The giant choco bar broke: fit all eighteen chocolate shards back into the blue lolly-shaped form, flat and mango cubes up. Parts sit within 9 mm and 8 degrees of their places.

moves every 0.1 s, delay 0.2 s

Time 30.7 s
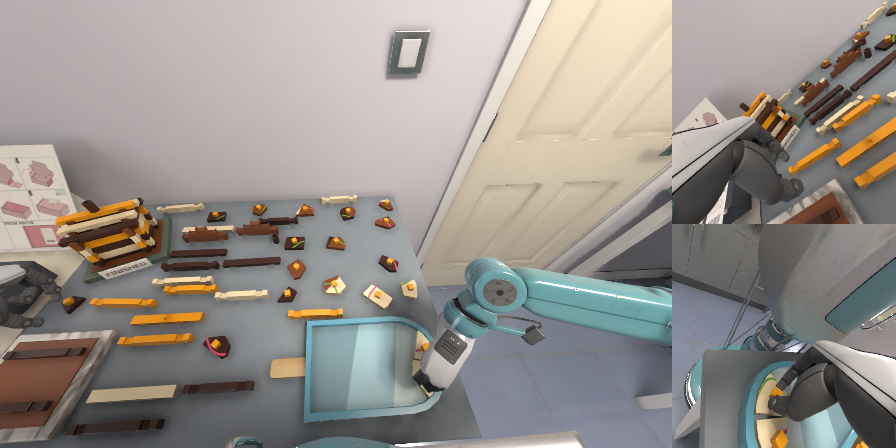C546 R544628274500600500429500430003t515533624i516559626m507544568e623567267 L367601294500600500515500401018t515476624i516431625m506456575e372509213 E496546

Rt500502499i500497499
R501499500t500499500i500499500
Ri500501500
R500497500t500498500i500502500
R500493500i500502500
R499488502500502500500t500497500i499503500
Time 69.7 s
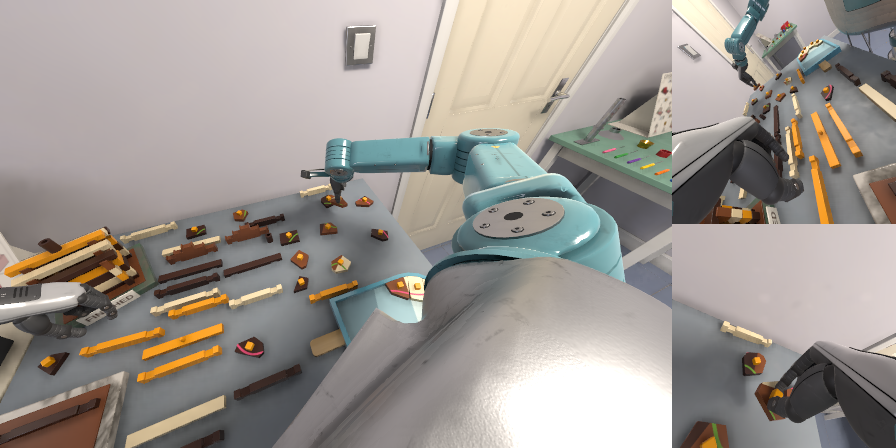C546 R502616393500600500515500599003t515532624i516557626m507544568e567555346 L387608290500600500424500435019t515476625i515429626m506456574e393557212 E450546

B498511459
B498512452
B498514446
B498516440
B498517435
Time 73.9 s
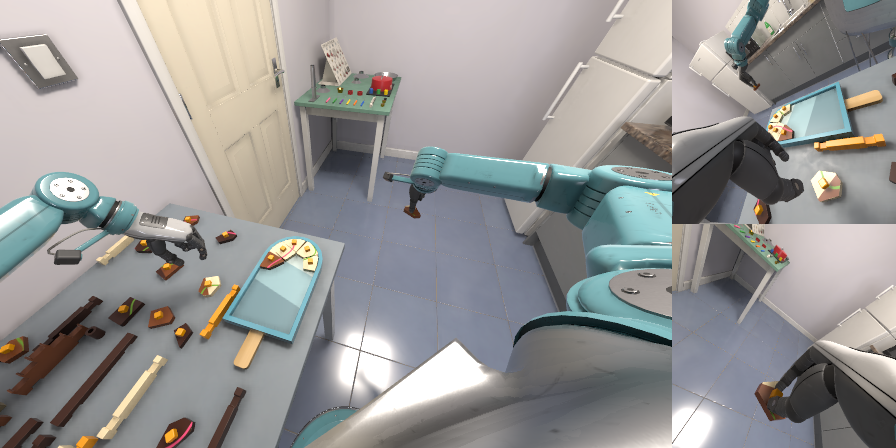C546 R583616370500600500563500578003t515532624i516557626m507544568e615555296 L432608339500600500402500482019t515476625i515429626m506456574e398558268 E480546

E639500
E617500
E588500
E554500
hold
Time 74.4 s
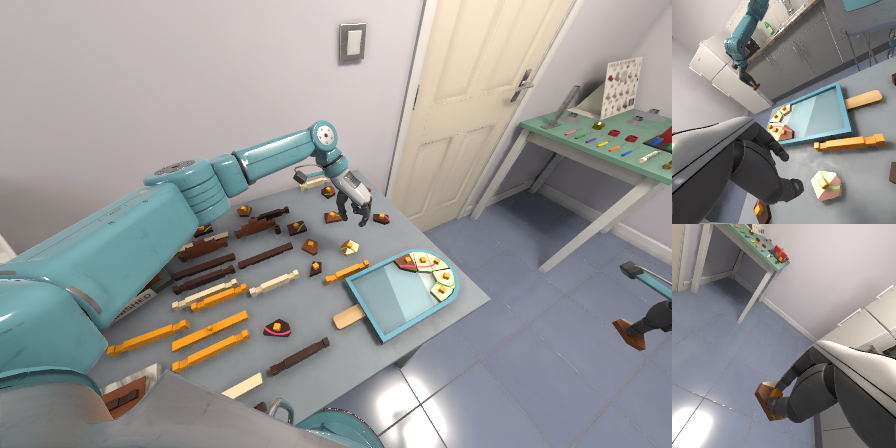C546 R655616273500600500599500513003t515532624i516557626m507544568e628555198 L525608356500600500417500555019t515476625i515429626m506456574e452558328 E524546

hold
hold
hold
hold
hold
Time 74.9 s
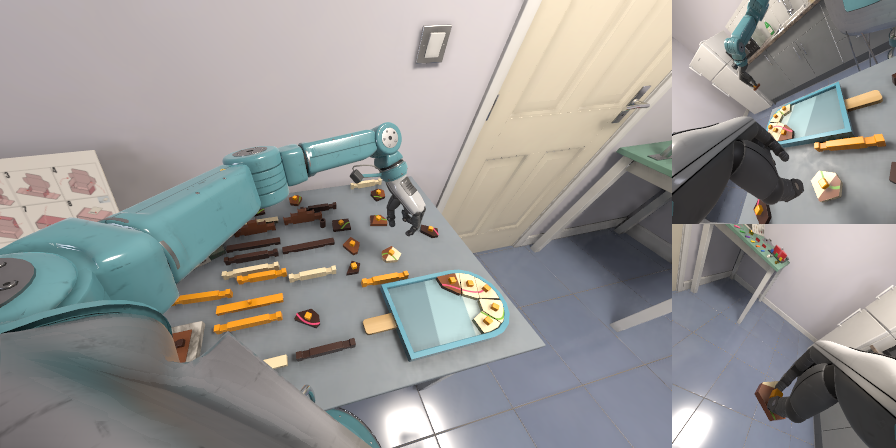C546 R659616252500600500600500499003t515532624i516557626m507544568e622555180 L542608351500600500425500566019t515476625i515429626m506456574e466558334 E532546

R495497503500501500500
R488494506500502500500
R474492514500504500500
R461493521500506500500
R450495526500507500500
R445497529500508500500
R442498531500509500500e496521548
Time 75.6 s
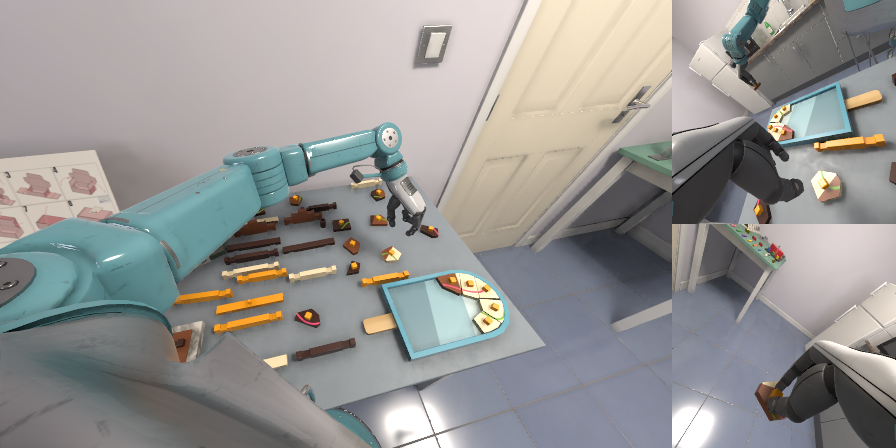C546 R647613259500600500600500492003t515532624i516557626m507544568e623559189 L542608351500600500425500566019t515476625i515429626m506456574e466558334 E532546

R442500531499509501500e494514554
R445501529499508501500e497493556
R449502527500508500500e498475556
R450502527500508500500e492471559
R446503528500509500500e483477562
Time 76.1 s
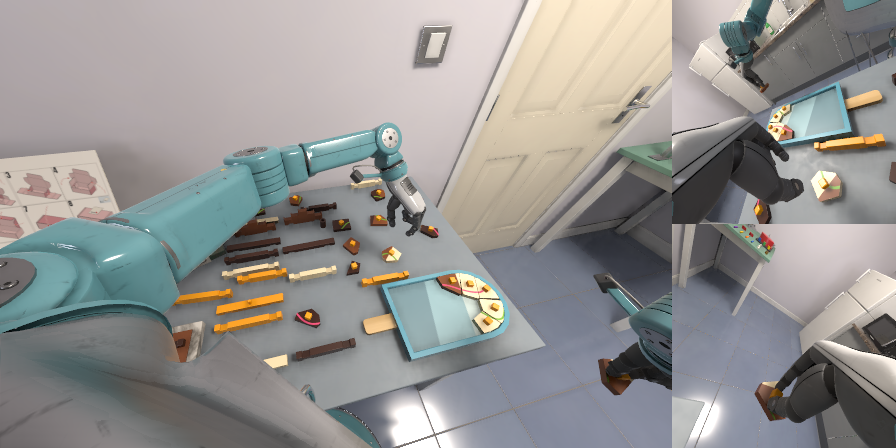C546 R617613274500600500597500477003t515532624i516557626m507544568e621561216 L542608351500600500425500566019t515476625i515429626m506456574e466558334 E532546

R443505530500509501500e473485562
R442507531500509501500e466492559
R446510528500509501500e462494553
R452513525500507500500e462492545
R465513519500505500500e469490533
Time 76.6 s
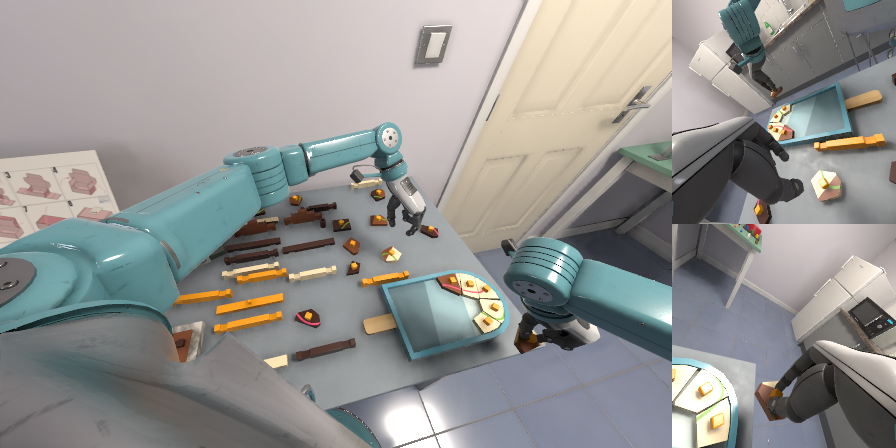C546 R588616290500600500593500462003t515532624i516557626m507544568e606553248 L542608351500600500425500566019t515476625i515429626m506456574e466558334 E532546

R479512511500503501500e479492520
R491509504e490495509
hold
R500501500
hold
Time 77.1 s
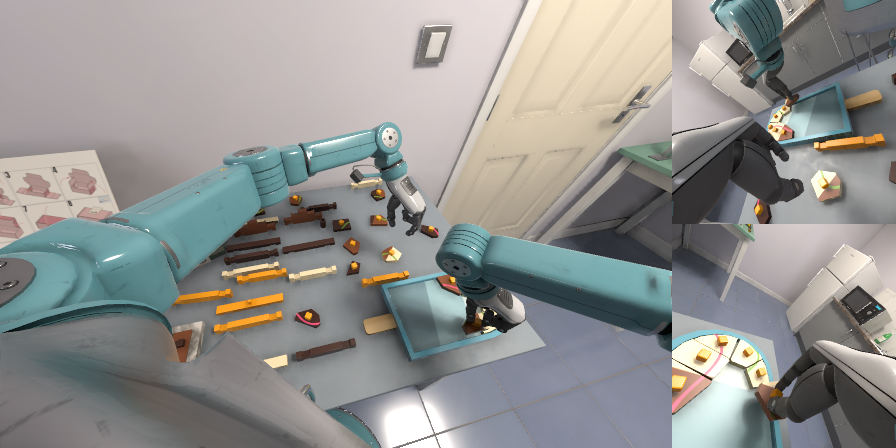C546 R575621296500600500590500456003t515532624i516557626m507544568e596550258 L542608351500600500425500566019t515476625i515429626m506456574e466558334 E532546

hold
R499504500501501500500
R498508501
R499509501
R500509500
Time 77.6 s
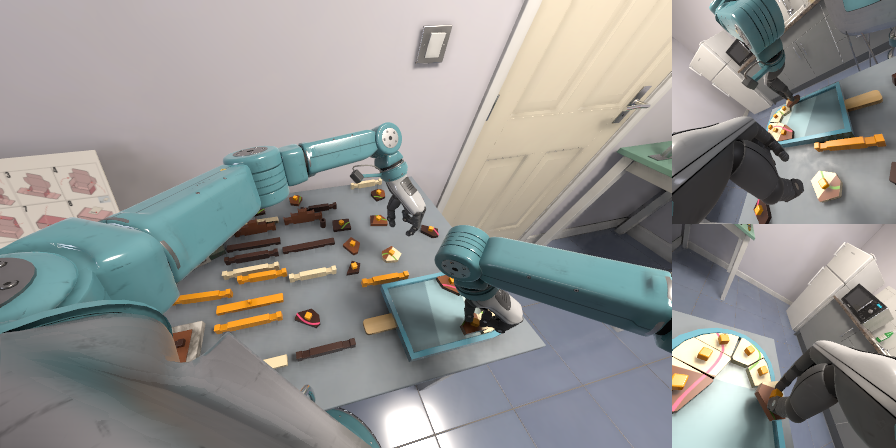C546 R574623297500600501589501455003t515532624i516557626m507544568e596551258 L542608351500600500425500566019t515476625i515429626m506456574e466558334 E532546

R500508500
R500508500
R501507499
R503506497
R504504497
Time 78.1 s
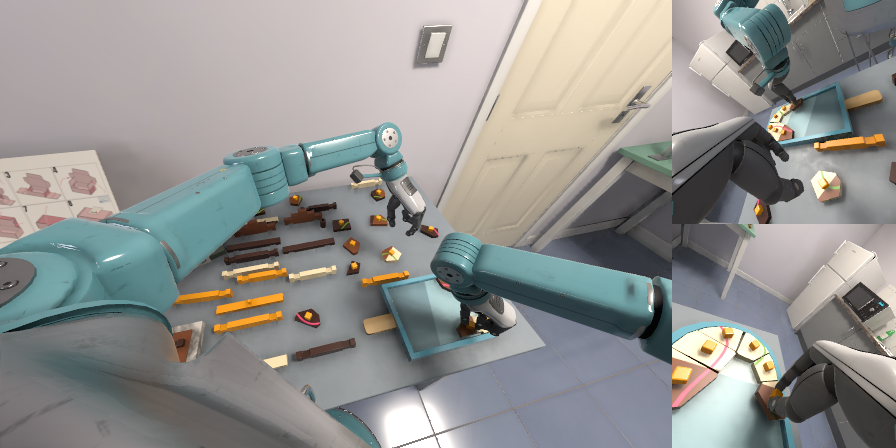C546 R574627296500600501589500455003t515532624i516557626m507544568e595554258 L542608351500600500425500566019t515476625i515429626m506456574e466558334 E532546

R503503498
hold
R501501499
hold
hold
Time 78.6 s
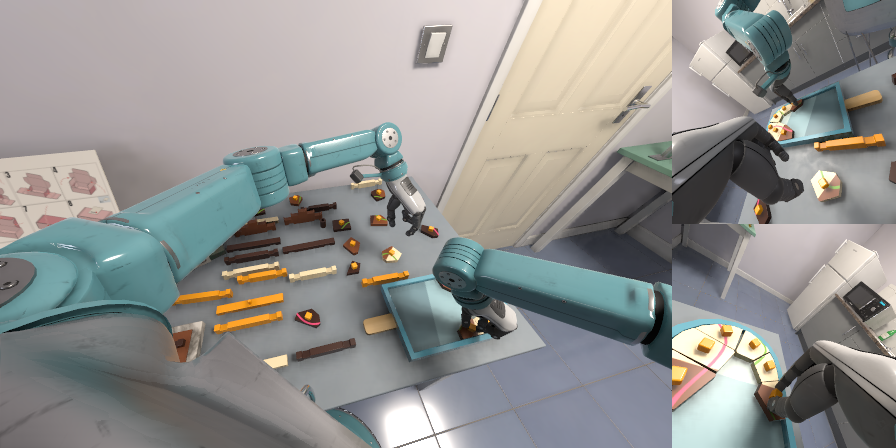C546 R576629296500600501589501455004t516531625i516556626m507544568e596554257 L542608351500600500425500566019t515476625i515429626m506456574e466558334 E532546

R501500499t501503499i500499499 L500506500
R501499499t500501500i500501500 L500514500
Rt500499500 L501526500
R501497500t500499500i500502500 L501533500
R501492500t500498500i500503500 L500529499
R501486499500498499500t500498500 L500520499
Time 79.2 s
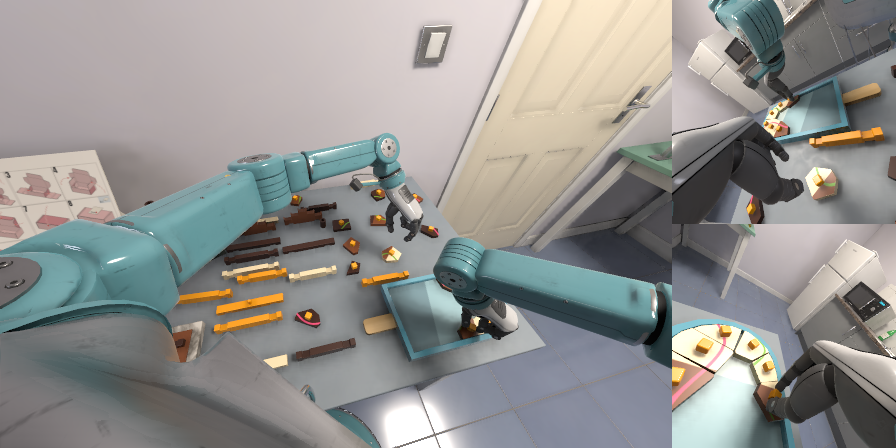C546 R576628295500600501589500455006t516529625i516558625m507544568e596554257 L542618351500600500425500566019t515476625i515429626m506456574e467562332 E532546

R505481494500488499500t500493500i499510500m500500502 L500510500
R511479488500477500500i499510500
R519482481499467500500t500497500m500500502e530472474
R524486476499462500500m500500502e535470464
R528490471500462500500m500500502
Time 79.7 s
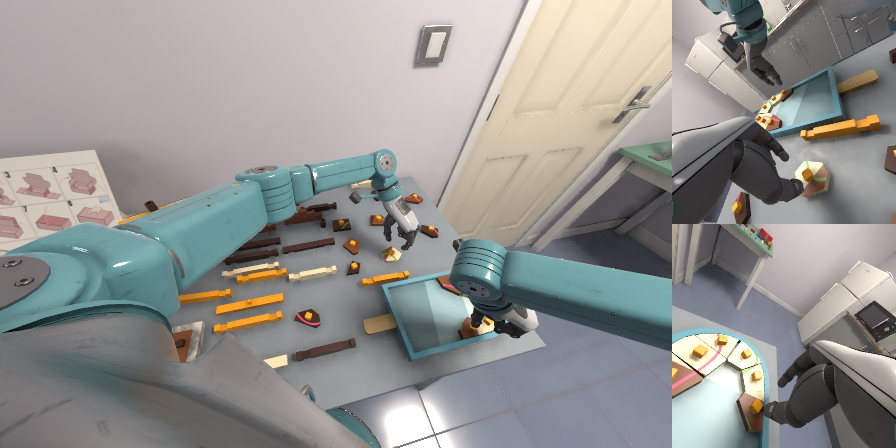C546 R580619291500600501599500484018t516523625i516568625m507544570e605545251 L542623351500600500425500566019t515476625i515429626m506456574e468565331 E532546

R531493468500465500500m500500502
R532495467499472500500m500500502
R529498469499481500500m500500502
R522500476500490500500e516505450
R515502485500496500500e508506469
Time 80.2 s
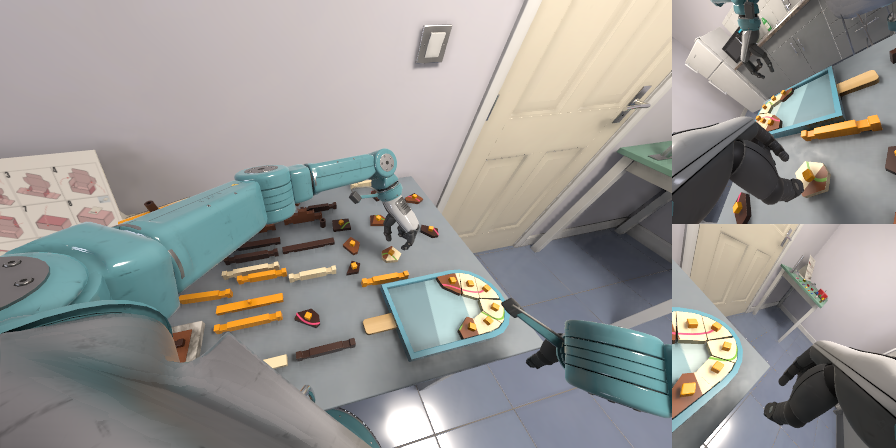C546 R596615275500600500592500539018t516524625i515570625m507544573e622536221 L542623351500600500425500566019t515476625i515429626m506456574e468565331 E532546

R508502493e503503486
hold
R500500500
hold
hold
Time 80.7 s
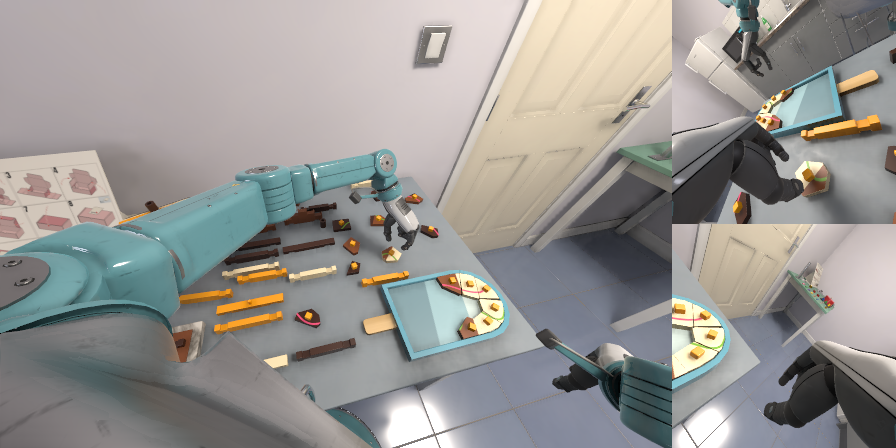C546 R600616271500600501591500542018t516524625i515570625m507544574e624538213 L542624351500600500425500566019t515476625i515429626m506456574e469565331 E532546

L497508498t500494500i500507500
L494516496
L494519497t500494500i500507500
L496517498t500495500i501507500
L499512499t500495500i501507500
L500507500t500495500i501507500
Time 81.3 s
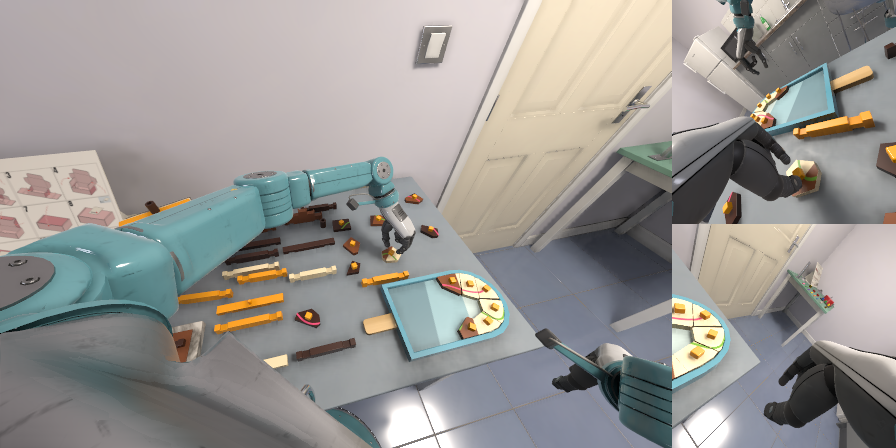C546 R600616271500600500591500542018t516524625i515570625m507544574e624538213 L540629350500600500425500566009t515470625i515437626m507456574e467568330 E532546

L500502500t500495500i501507500
Lt500496499i501505498
Lt500496498i501505497m500500497
hold
L500497500m500500497
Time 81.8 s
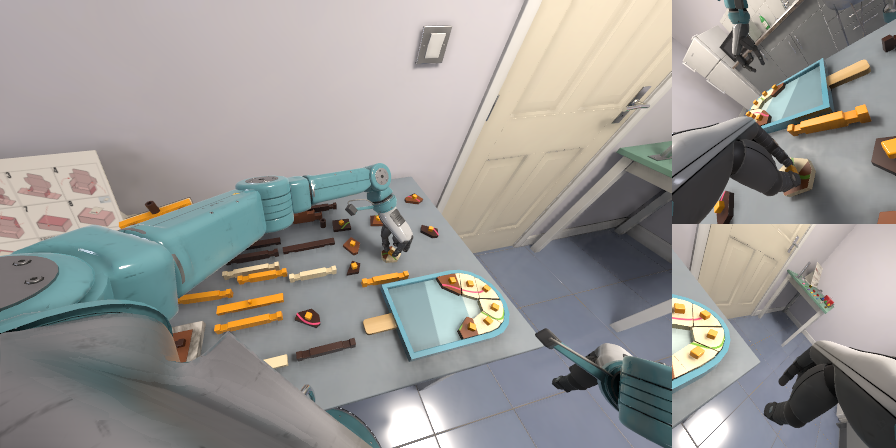C546 R600616271500600500591500542018t516524625i515570625m507544574e624538213 L540632350500600500425500566003t515467625i516442627m506456574e467569330 E532546

L500493500m500500497
L500487500
L501484500
L503480498500499500500e493489506
L507478493500497500500
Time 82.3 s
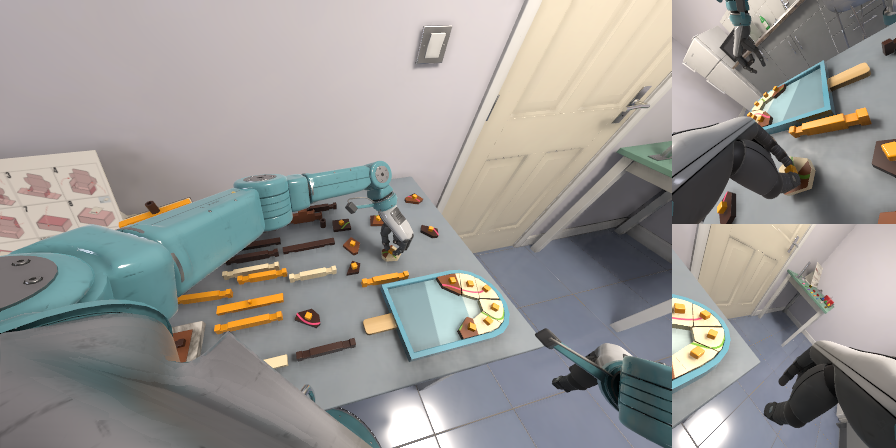C546 R600616271500600500591500542018t516524625i515570625m507544574e624538213 L540628350500600500425500566003t515467624i516442625m507456569e466567331 E532546

L517480482500494500500
L528485471500491500500
L536490463500489500500
L539493460500487499500
L539496459500487499500e518496496
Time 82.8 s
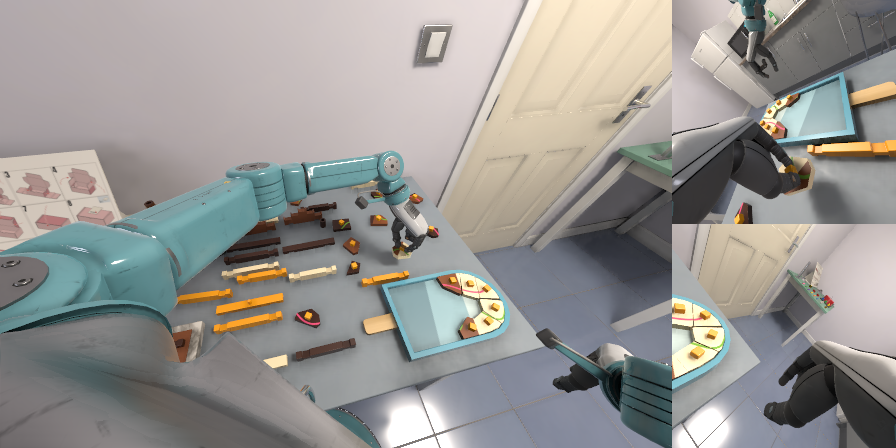C546 R600616271500600500591500542018t516524625i515570625m507544574e624538213 L549619341500600500419499558003t515467624i516442625m507456569e466564332 E532546

L539498460500487500500
L539500460499487500500
L538502460499487499500
L533505466500489499500
L527507472500491499500
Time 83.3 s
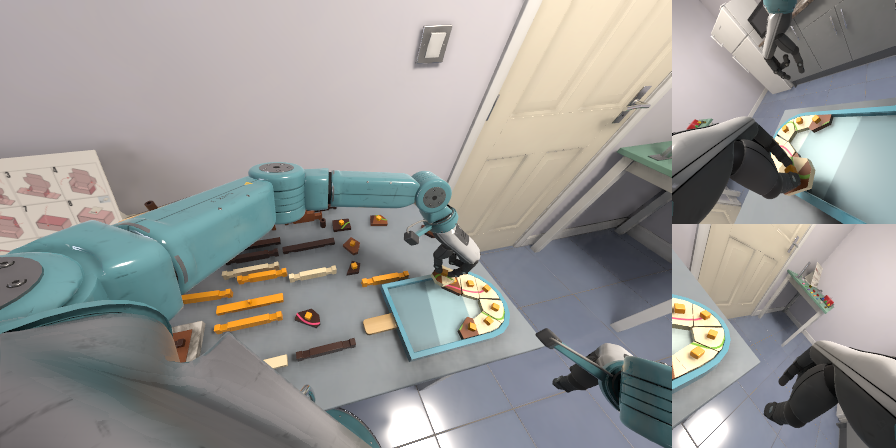C546 R600616271500600500591500542018t516524625i515570625m507544574e624538213 L569618319500600500407500538003t515467624i516442625m507456569e479563328 E532546

L518508482500493500500
L510508490500496500500
L504505496
hold
hold
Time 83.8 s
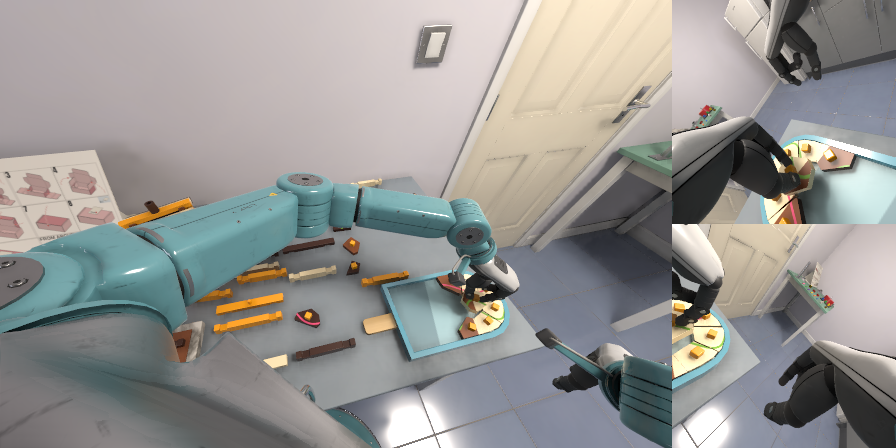C546 R600616271500600500591500542018t516524625i515570625m507544574e624538213 L580621308500600500403500526003t515467624i516442625m507456569e486565323 E532546

L499503501500499500500t501496499i500504499m500500499
L499507502500498500500
L499509502
L500508501
L500508500e501501499
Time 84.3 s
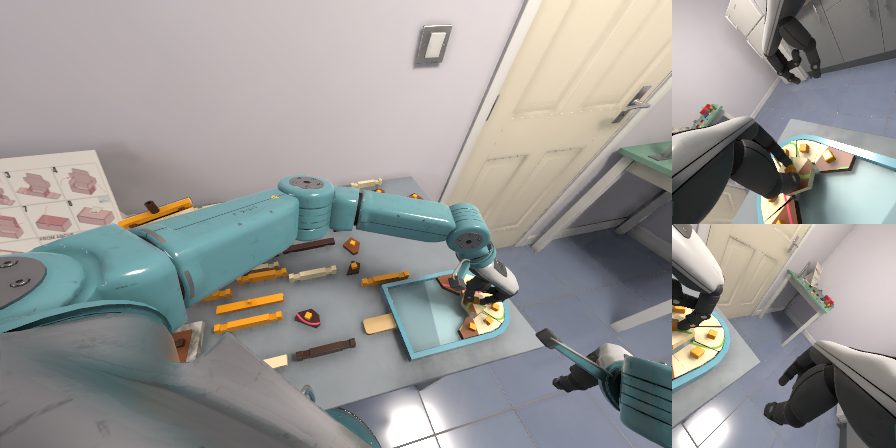C546 R600616271500600500591500542018t516524625i515570625m507544574e624538213 L580623309500600500403500524004t516467624i516442626m507456568e486566323 E532546

L500508500e501500499
L500507500500499500500
L501506500
L501504500500499500500
L501503500500499500500
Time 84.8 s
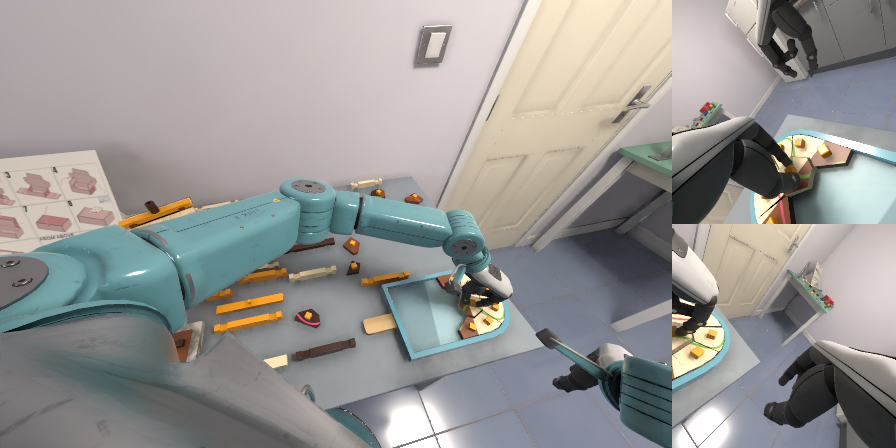C546 R600616271500600500591500542018t516524625i515570625m507544574e624538213 L580627309500600500403500523004t516467624i516442626m507456568e487567322 E532546

hold
hold
hold
R504498498 Lt500498500i500502500
R509495495 L500499500t500501500i500501500
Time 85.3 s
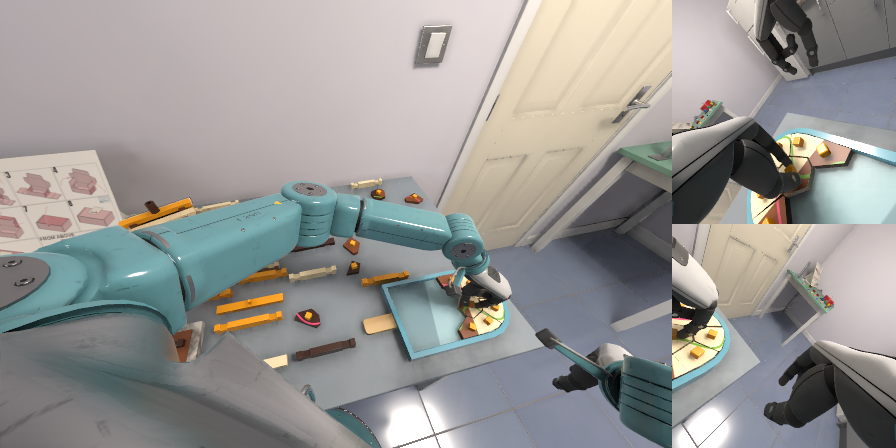C546 R600616271500600500591500542018t516524625i515570625m507544574e624538213 L580629309500600500403500522003t516467624i516442626m507456568e487567321 E532546

R518495489e504502471 L500498500i500499500
R527497483e504506457 L500497500t500502500i500498500
R532500479 L500491500t500502500i500497500
R531501481 L498485501500499500500t500503500i499497500
R523503486 L484483508500495500500t500508500i499490500m500500502
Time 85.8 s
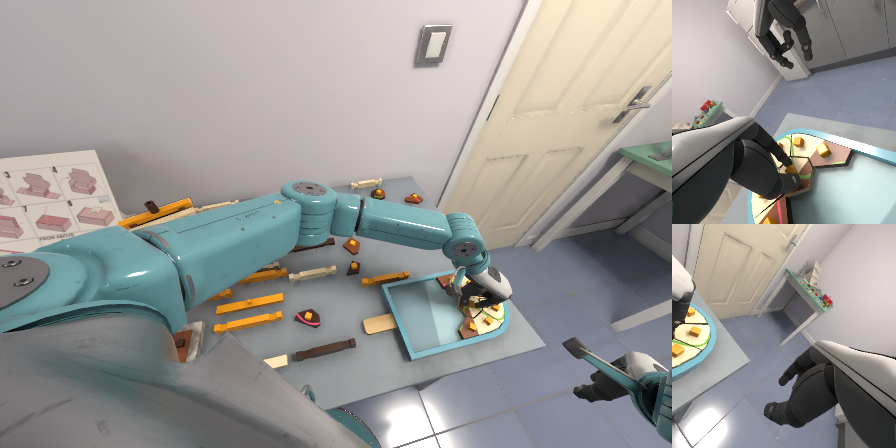C546 R609614265500600500591500542018t516524625i515570625m507544574e626539197 L580627309500600500403500522006t515469624i516440626m507456568e487566322 E532546

R514504492 L468483515500491500500t500506500m500501503
R505503497499500500500 L454486521500487500500m500501504
R501501499 L446491524499484500500
L443495526499483500500m500500502e442495517
R500500500 L442498526500483501500m500499502
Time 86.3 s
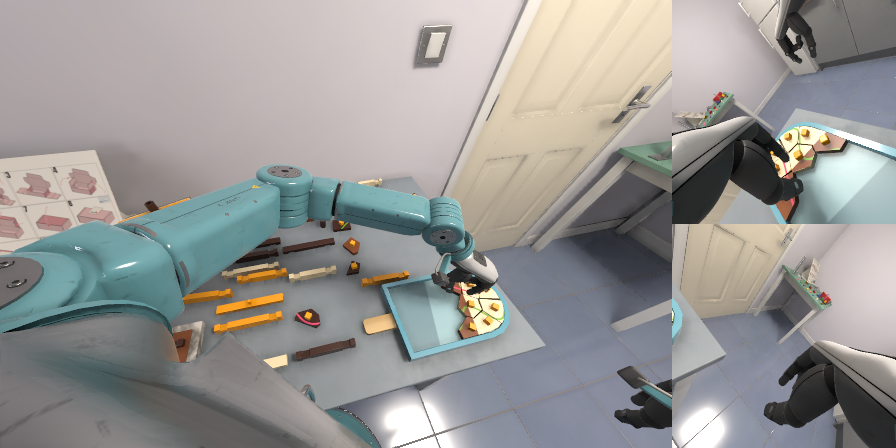C546 R618616260500600500591500542018t516524625i515570625m507544574e625540188 L566619316500600501400500507017t515476624i515430626m507457572e467563332 E532546

L443499525500483501500
L443501525499484501500
L443502526500484500500
L444504525500484500500
L449507523500485501500e453493491
